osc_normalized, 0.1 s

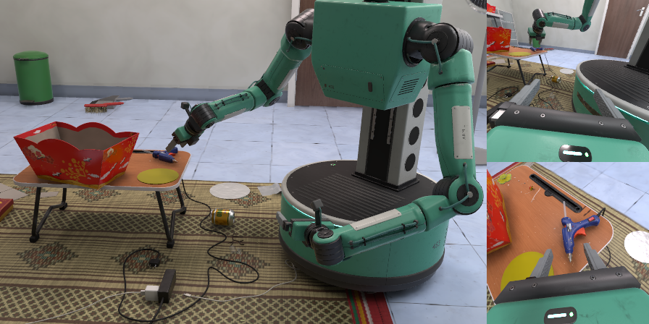R 362 -612 342, 12 -70 -70, -99 -17 0, 63. L 396 53 311, -46 -89 -7, -88 46 -10, 110. Camera 1391 914 968, -63 -69 -35, -75 67 1

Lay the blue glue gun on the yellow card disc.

[0.004, -0.008, -0.022, 0.000, 0.000, 0.000, -0.14, 0.000, 0.000, 0.000, 0.000, 0.000, 0.000, -1.00]
